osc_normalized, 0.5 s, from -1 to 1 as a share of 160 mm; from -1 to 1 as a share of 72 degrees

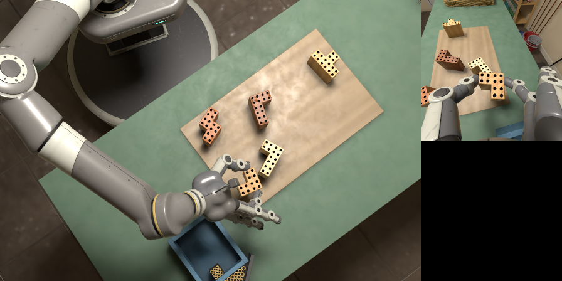R 633 167 157, -4 75 -66, 100 6 0, 48, tips 0 -38 176, 30 106 172, 0 34 178, -30 106 172. Base. Camera 675 68 1355, -14 4 -99, 33 94 -1

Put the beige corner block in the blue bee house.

[0.371, -0.624, -0.041, 0.000, 0.004, 0.145, 0.56, 0.000, 0.000, 0.000, 0.000, 0.000, 0.000, 0.000, 0.000, 0.000, 0.000, 0.000, 0.000, 0.000, 0.000, 0.000]
